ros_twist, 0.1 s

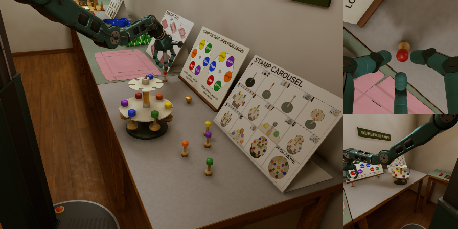R 477 495 946, 10 6 -99, -82 -56 -11, 31, tips 0 -24 152, 21 12 152, -20 12 152. Base. Camera 452 -903 1451, 4 87 -49, 100 -3 2

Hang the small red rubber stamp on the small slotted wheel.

twist: {linear: {x: 0.003, y: -0.001, z: -0.084}, angular: {x: 0.00, y: 0.00, z: 0.00}}
gripper: {position: 0.030}
thumb: {thumb_x: 0.000, thumb_y: 0.010, thumb_z: 0.000}
index: {index_x: 0.000, index_y: 0.000, index_z: 0.000}
middle: {middle_x: 0.000, middle_y: 0.000, middle_z: 0.000}
cmd_vel: {linear: {x: 0.000, y: 0.000}, angular: {z: 0.00}}
